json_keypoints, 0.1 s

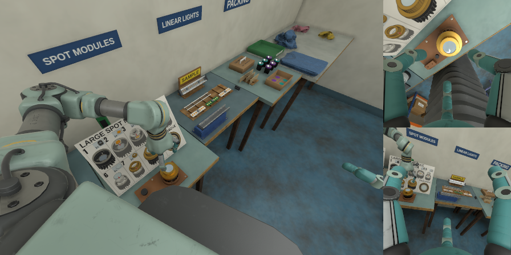R 386 -219 485, 43 90 -8, 87 -44 -22, 142, tips 0 -82 147, 71 41 147, -71 41 147. L 334 267 200, 0 0 -100, 88 -48 0, 80, tips 0 48 146, 41 -24 146, -41 -24 147. Base. Head 25 50. Camera 94 33 757, 58 27 -77, 42 -91 0
{"right": {"points": [334.0, -326.7, 494.6, 315.0, -183.4, 503.0, 456.4, -254.2, 467.4], "thumb": [0.0, -81.9, 146.7], "index": [70.7, 40.8, 146.7], "middle": [-70.7, 40.8, 146.7]}, "left": {"points": [333.6, 266.9, 319.6, 377.4, 242.7, 199.6, 289.9, 290.4, 199.5], "thumb": [0.0, 48.2, 146.3], "index": [41.2, -23.9, 146.5], "middle": [-41.5, -23.7, 146.7]}, "base": [0.0, 0.0, 0.000], "head": [0.438, 0.872]}

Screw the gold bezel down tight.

{"done": true}
